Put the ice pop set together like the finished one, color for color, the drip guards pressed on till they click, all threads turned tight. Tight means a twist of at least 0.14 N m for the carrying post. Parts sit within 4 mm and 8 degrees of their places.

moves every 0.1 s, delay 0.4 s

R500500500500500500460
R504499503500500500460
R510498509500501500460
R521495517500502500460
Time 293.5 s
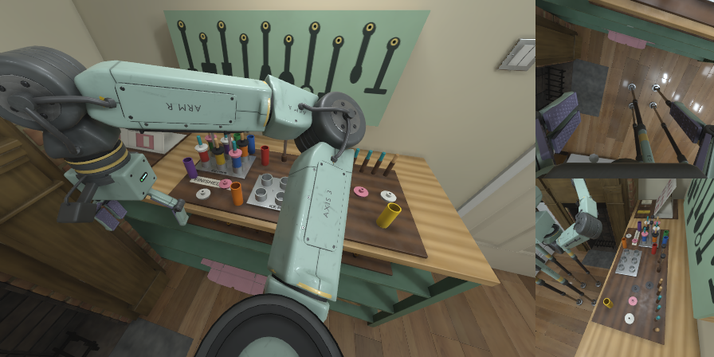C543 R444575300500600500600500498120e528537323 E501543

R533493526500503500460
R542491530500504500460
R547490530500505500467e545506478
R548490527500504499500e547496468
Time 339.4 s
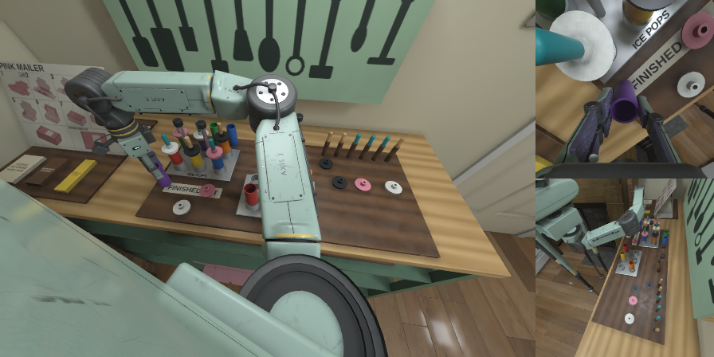C552 R414605342500600500560500420034e503548333 E526552

R524460499
R537470498
R549484498
R554495497
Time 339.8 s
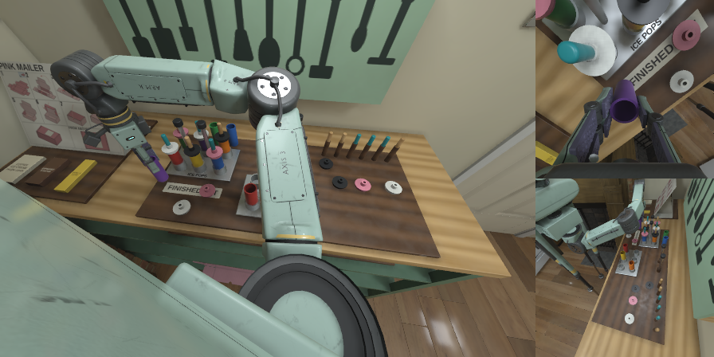C552 R415595342500600500560500420034e504544332 E526552

R558501497
R558503497
R559503497
R558503497
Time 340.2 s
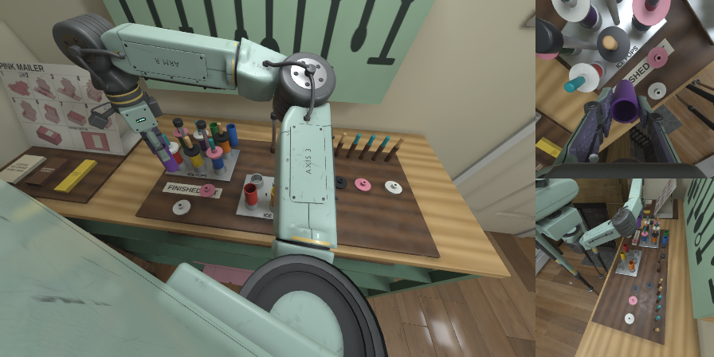C552 R431584341499600501560501420034e517538329 E526552

R558503497
R557503497
R557503497
R557504497
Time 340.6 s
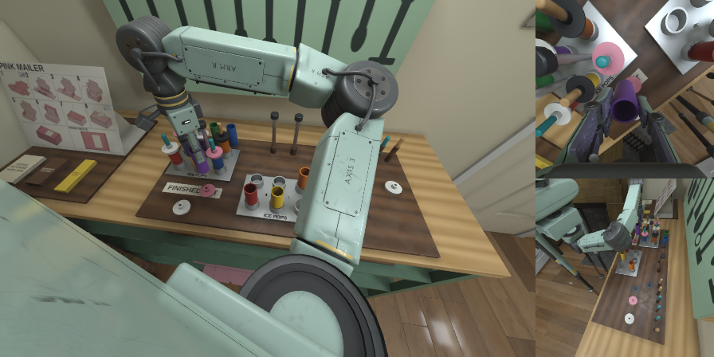C552 R455585340499600501560501420034e540540324 E526552

R557504497
R558504497e541503458
R557505497e537500455
R551507497e530506461
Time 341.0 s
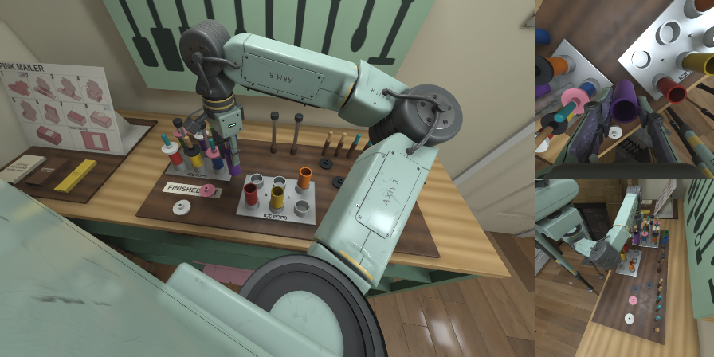C552 R479586339499600500560501420034e561544314 E526552

R538511498e522504469
R522512500e511494478
R509507500e503491488
R502503500
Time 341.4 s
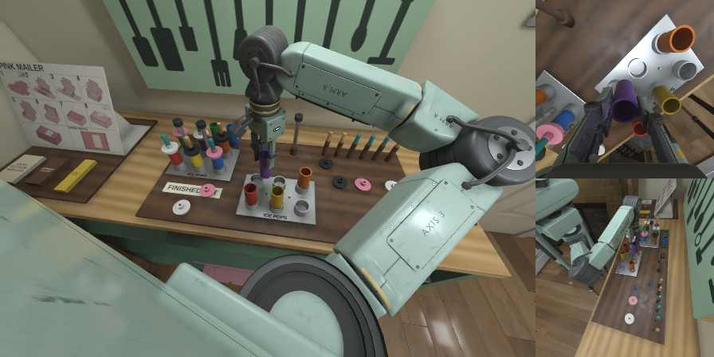C552 R503588337500600500560500420034e579547298 E526552

hold
hold
R499504499
R499509499
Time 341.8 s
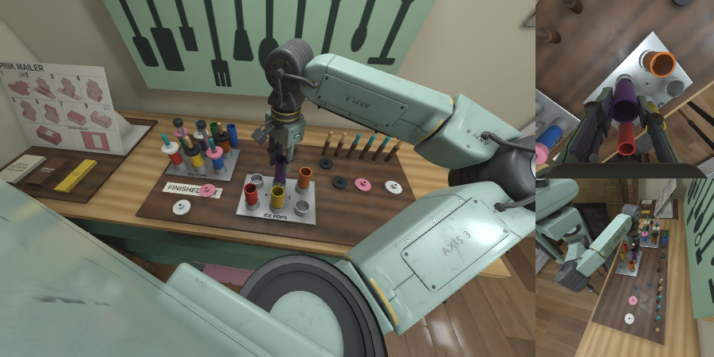C552 R511591337500600500560500420034e585547287 E526552

R499516499
R499520499
R500518499
R500512500
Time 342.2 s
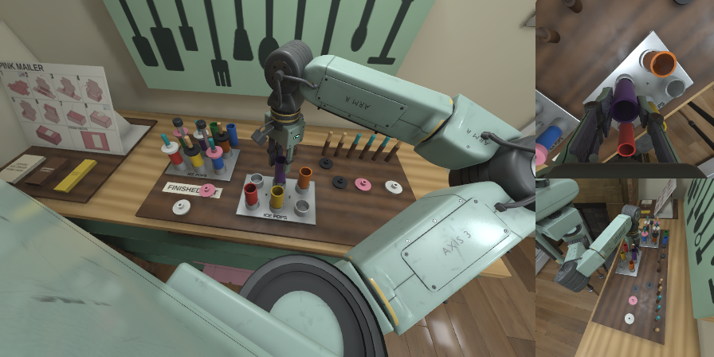C552 R511592337500600500560500420034e585547287 E526552

R500506500
R500503500500500500513
hold
hold
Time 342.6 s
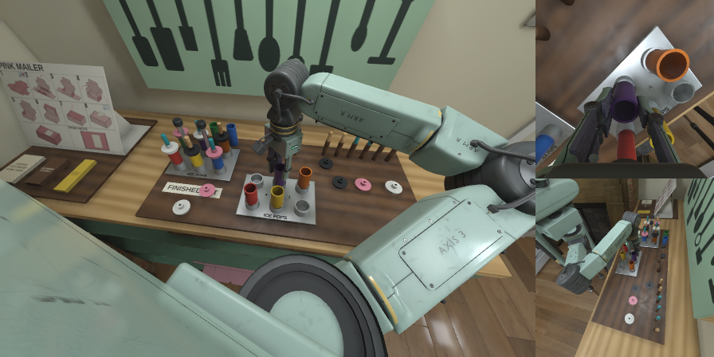C552 R511600336500600500560500420034e586550288 E526552

R500499500
hold
hold
hold
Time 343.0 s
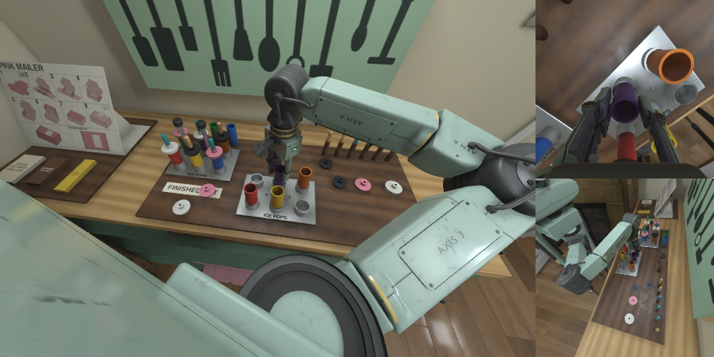C552 R511601336500600500560500420042e586551288 E526552

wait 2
R500492500
R500482500500500500510
R498471502
R495465506500501500500
R486471517500502500500
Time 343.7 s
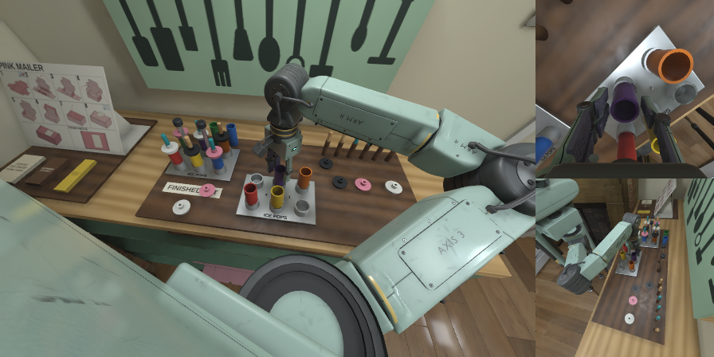C552 R511601336500600500560500420048e586551288 E526552

R476481528500503500500
R469493537500503500500
R465500542500504500500
R462504544500504500500
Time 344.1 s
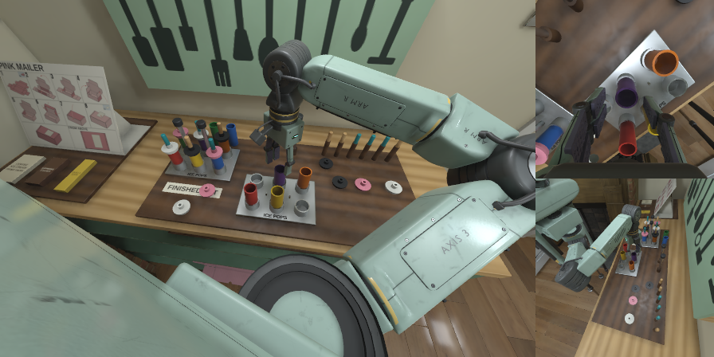C552 R510590337500600500560500420058e584546288 E526552

R462504544501504500500
R463504544501504500500
R463504545501504500500
R462505545501504500500
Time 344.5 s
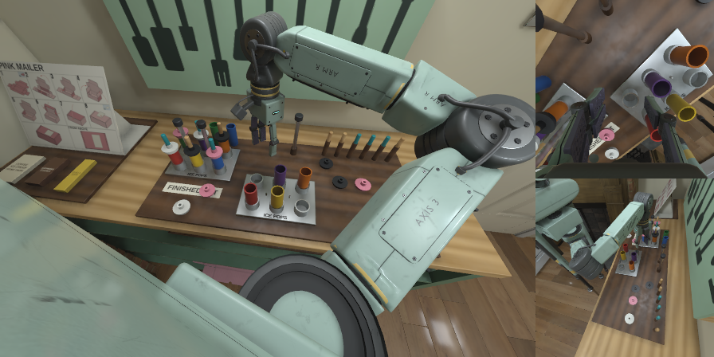C552 R498585352500600499556499417057e572541302 E526552

R462505543502504500500
R460504542502504500500
R459504539501504500500
R455505534501504500500
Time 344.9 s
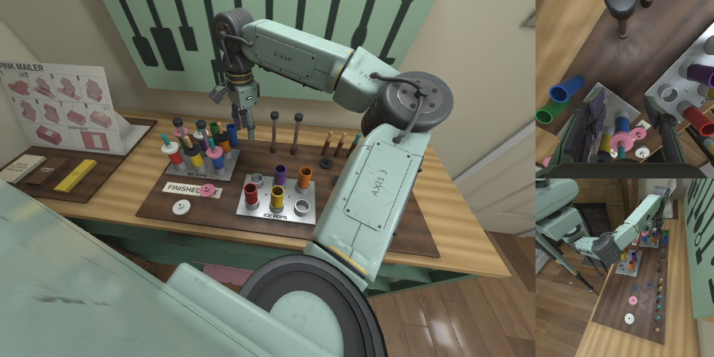C552 R483586370500600499551499414058e554540318 E526552

R455505527501504500500
R463506519
R477506512502501500500
R490504507502501500500
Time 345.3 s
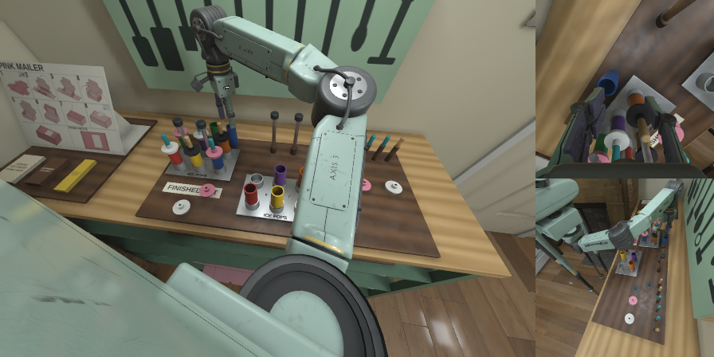C552 R466588387500600499546499411057e532543328 E526552

hold
R500501500
hold
R500501500
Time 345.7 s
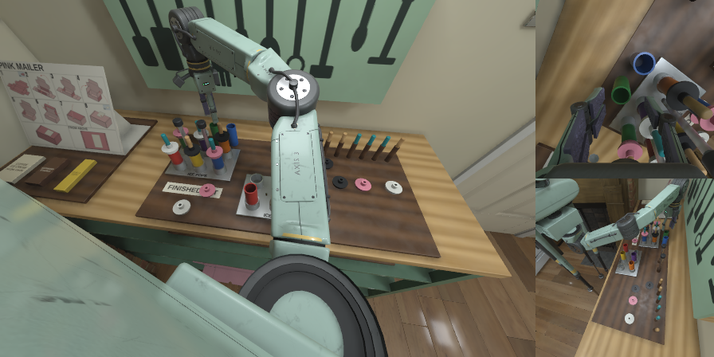C552 R451590396501600499543499410058e513546332 E526552

R500506500
R500513500
R500523499
R499530499
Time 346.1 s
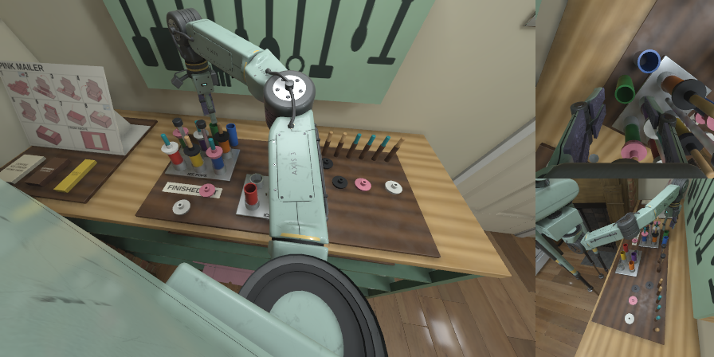C552 R450590396501600500542500409058e512546333 E526552

R499527499
R500519499500500500473
R500509500
R500504500
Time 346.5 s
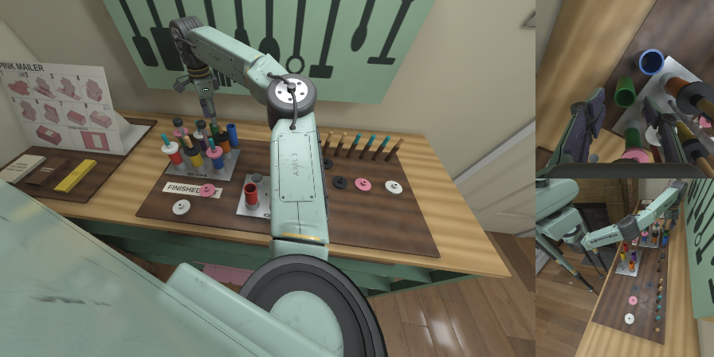C552 R450596396500600500542500409057e513548333 E526552

hold
hold
hold
R500491500
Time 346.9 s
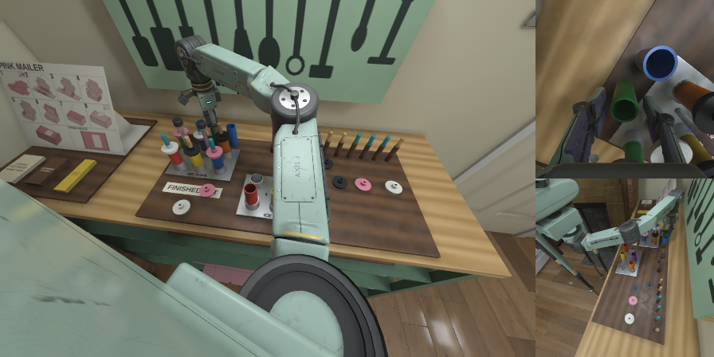C552 R450604396500600500542500409050e515552334 E526552

R500480500500500500495
R500463500
R502452499
R509450496
